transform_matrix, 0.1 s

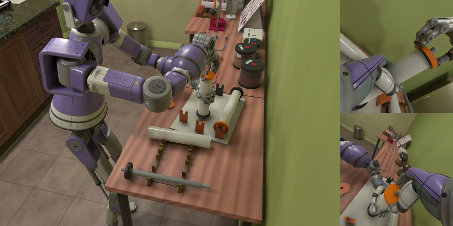R 496 68 261, 0 1 -100, 42 91 1, 58, tips 15 9 124, 21 82 125, 4 83 125, -13 75 122. L 486 37 153, -26 -97 4, -97 26 4, 15, tips 16 -31 122, 22 -64 124, 5 -57 122, -13 -62 119. Base. Camera 409 -1053 954, -5 77 -64, 100 6 -1
right matrix: -0.906 0.422 0.001 0.496 0.422 0.906 0.006 0.068 0.002 0.006 -1.000 0.261; gripper: 0.058; thumb: 0.015 0.009 0.124; index: 0.021 0.082 0.125; middle: 0.004 0.083 0.125; ring: -0.013 0.075 0.122
left matrix: 0.044 -0.966 -0.256 0.486 0.028 0.258 -0.966 0.037 0.999 0.036 0.039 0.153; gripper: 0.015; thumb: 0.016 -0.031 0.122; index: 0.022 -0.064 0.124; middle: 0.005 -0.057 0.122; ring: -0.013 -0.062 0.119
base: 0.000 0.000 0.000

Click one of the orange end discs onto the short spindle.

right matrix: -0.906 0.422 -0.009 0.496 0.422 0.906 -0.004 0.067 0.006 -0.008 -1.000 0.249; gripper: 0.043; thumb: 0.016 0.044 0.117; index: 0.020 0.059 0.121; middle: 0.004 0.071 0.123; ring: -0.013 0.072 0.121
left matrix: 0.043 -0.966 -0.257 0.486 0.025 0.258 -0.966 0.037 0.999 0.035 0.036 0.153; gripper: 0.000; thumb: 0.018 -0.051 0.116; index: 0.021 -0.048 0.119; middle: 0.005 -0.056 0.122; ring: -0.012 -0.059 0.118
